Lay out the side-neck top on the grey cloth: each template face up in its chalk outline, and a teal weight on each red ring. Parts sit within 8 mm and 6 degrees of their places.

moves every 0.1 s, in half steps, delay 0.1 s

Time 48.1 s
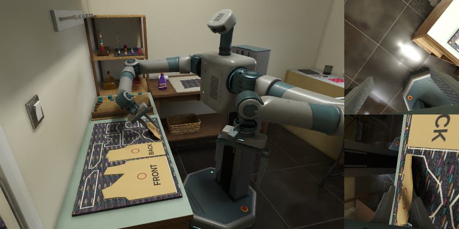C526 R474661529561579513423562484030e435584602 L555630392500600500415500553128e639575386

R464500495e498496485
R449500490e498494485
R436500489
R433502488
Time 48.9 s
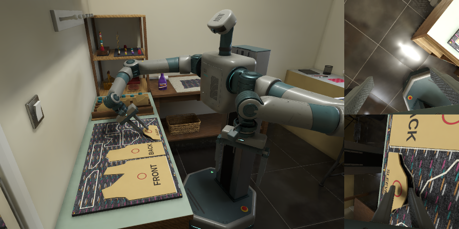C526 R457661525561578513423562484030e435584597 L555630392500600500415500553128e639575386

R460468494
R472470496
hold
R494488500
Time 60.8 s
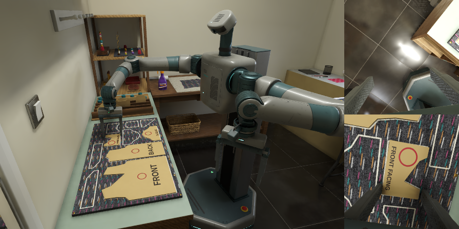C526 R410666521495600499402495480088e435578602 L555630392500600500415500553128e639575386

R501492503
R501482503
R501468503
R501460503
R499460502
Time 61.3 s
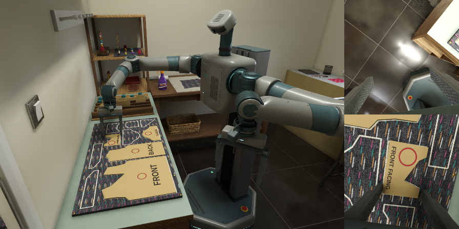C526 R410664522495600499402495480088e435578603 L555630392500600500415500553128e639575386

R501468503
hold
R501490503
hold
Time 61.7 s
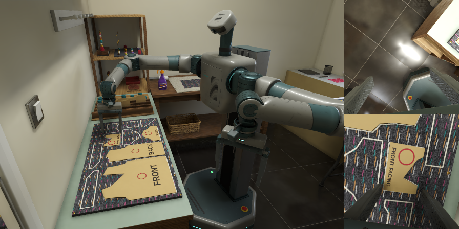C526 R410659522495600499402495480088e435575603 L555630392500600500415500553128e639575386

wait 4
R501498504
hold
hold
R498496512500506500500
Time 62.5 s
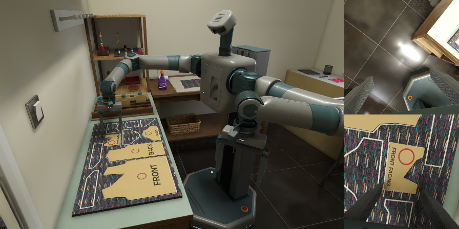C526 R410659522495600499402495480088e435575603 L555630392500600500415500553128e639575386

R492492525500512500500
R485486550498526499500e505488537
R476478576499540497500
R466470609497558497500
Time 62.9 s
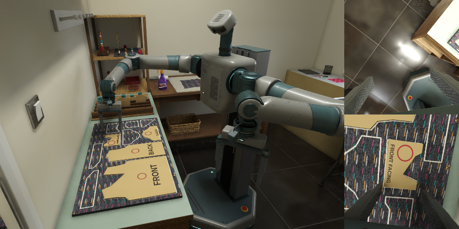C526 R409658524495600499401495485088e436574606 L555630392500600500415500553128e639575386

R458462636497572497460
R452458657497584497460e531482616
R450454669497590495460e537478616
R449454673497592495473
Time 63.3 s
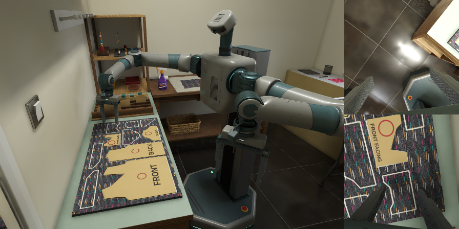C526 R403653543496600499402496520056e439572621 L555630393500600500415500553128e639575386

R448454674499594496500
R446452674499594496500
R447452672501594496500e545486585
R449456664501588496500e538488568
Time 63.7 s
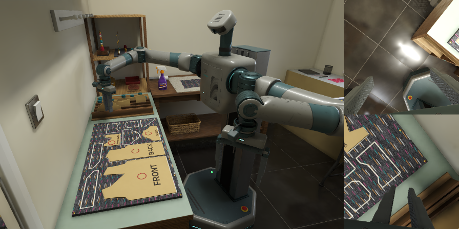C526 R395646569498600499424499565029e446569639 L555630393500600500415500553128e639575386

R453460653501582498500e536486559
R462466631501570498500
R469470608501558498500
R478478577503542499500
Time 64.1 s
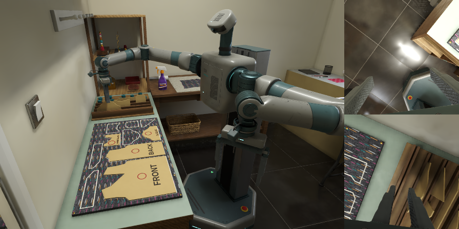C526 R387640594500600499460501592029e452567649 L555630393500600500415500553128e639575386

R485484554502528501500
hold
R497494516
R500496506500502500500
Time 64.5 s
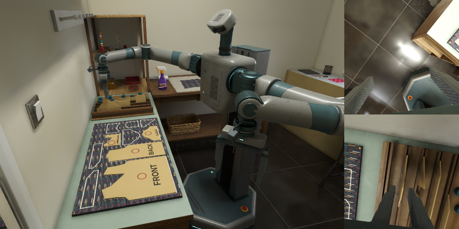C526 R384637604500600500478500598029e454567652 L555630393500600500415500553128e639575386

hold
hold
hold
hold
hold
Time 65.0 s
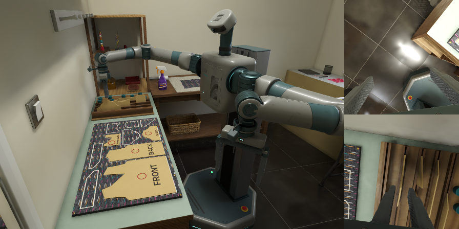C526 R384637604500600500479500598029e454567652 L555630393500600500415500553128e639575386

hold
R503500499
hold
hold
R502498501
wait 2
R502508501
R502520501
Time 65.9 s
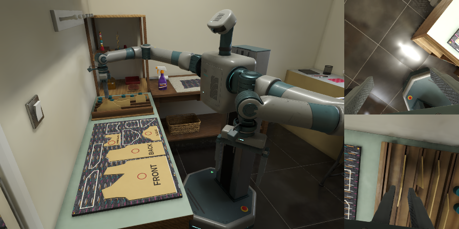C526 R384637604500600500479500598029e454567652 L555630393500600500415500553128e639575386

R502542501
R501562503
R501580503
R502588501e495528494
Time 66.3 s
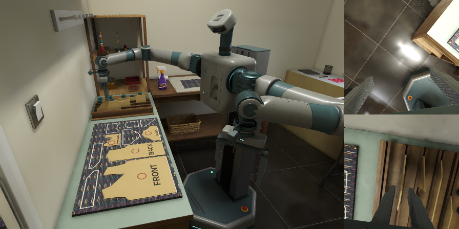C526 R384644604500600500479500598029e454569652 L555630393500600500415500553128e639575386

R502584501
R502574501
R502556501
R502540501
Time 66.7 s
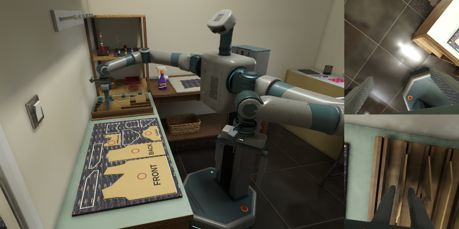C526 R384657604500600500479500598029e453574651 L555630393500600500415500553128e639575386

R502522501
hold
hold
hold
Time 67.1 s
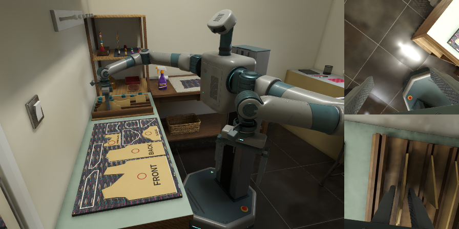C526 R384661604500600500479500598029e453576651 L555630393500600500415500553128e639575386

R502498501500500500471
hold
hold
hold
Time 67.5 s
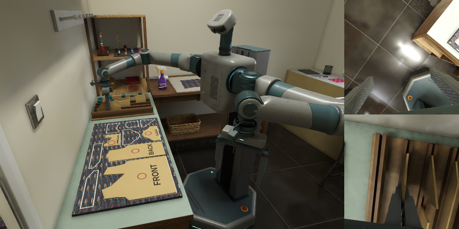C526 R384661604500600500479500598003e453576651 L555630393500600500415500553128e639575386

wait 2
R502482501
R502464501
R502428501
R506402495500496500500
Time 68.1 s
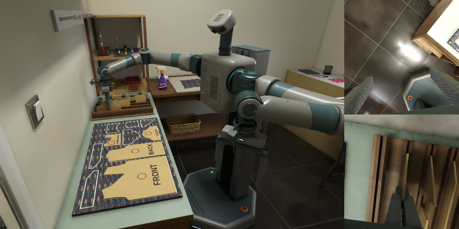C526 R384658604500600500479500598003e453575651 L555630393500600500415500553128e639575386

R512390481500490500500e501458498
R520396462500480500500e497454491
R533418435502466501500e493462483
R547446410502452501500
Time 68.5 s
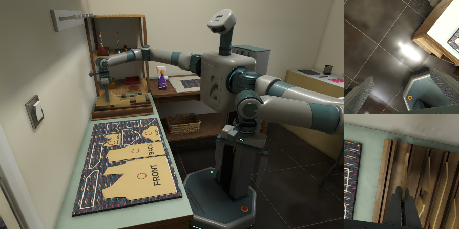C526 R385642601500600500473500596003e454570652 L555630393500600500415500553128e639574386

R562476381503436503500
R573500359505426506500
R581518345508418509500e465494439
R586526338509416513500e460496427
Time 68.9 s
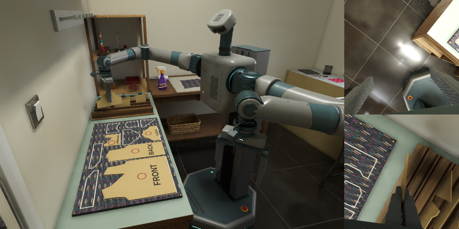C526 R394639582497600502443497582003e451566648 L555630393500600500415500553128e639575386

R590530337509414518500e458496418
R591530340510414522500e458498407
R591530340510414528500e458498399
R591530342511416533500e458502391
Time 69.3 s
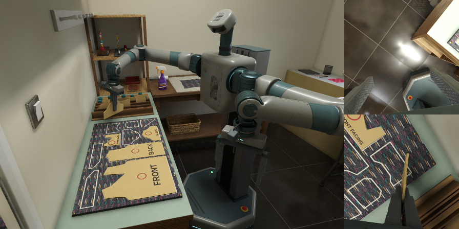C526 R407643557486599505413485548003e445566636 L555630393500600500415500553128e639574386

R592532346510418536500e461502381
R587530353507422538500
R578526371506430535500
R567522393503442530500
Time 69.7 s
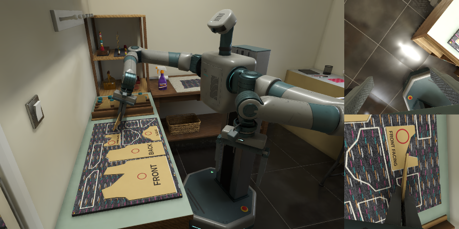C526 R421649533466594500406466506003e439566618 L555630392500600500415500553128e639574386

R549516423501458523500
R535510448499470516500
hold
R510502488
